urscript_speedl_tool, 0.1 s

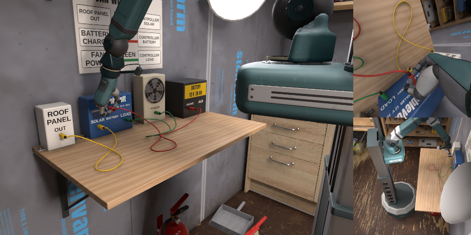R -228 216 854, 5 75 65, -56 56 -61, 2, tips 19 34 107, 18 58 109, 6 44 63. Base. Camera 322, 0 27 96, 100 -1 0

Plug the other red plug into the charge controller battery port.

speedl(in_tool([0.050, -0.012, 0.019, 0.01, 0.18, 0.64]), a=5)
rq_move(255)
set_thumb([0.000, 0.000, 0.000])
set_index([0.000, 0.000, 0.000])
set_middle([0.000, 0.000, 0.000])
set_base([0.000, 0.000, 0.00])
